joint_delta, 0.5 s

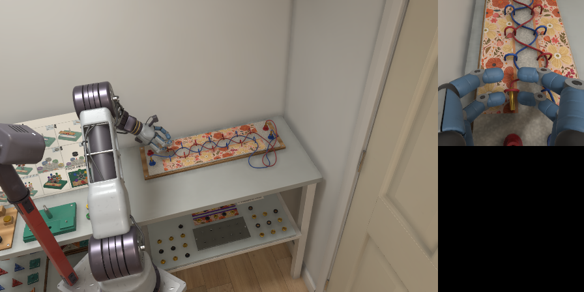R joints -43 48 92 122 -57 38, 869 293 55, 50 -51 -70, -70 -72 2, 16, tips 18 -16 131, 18 16 131, -18 16 130, -18 -16 130. Torso joints 376. Camera -12 -548 1082, 62 41 -66, 51 -86 -5

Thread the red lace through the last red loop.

R499517501490509518486t500507500i500492500m500493501r500507500
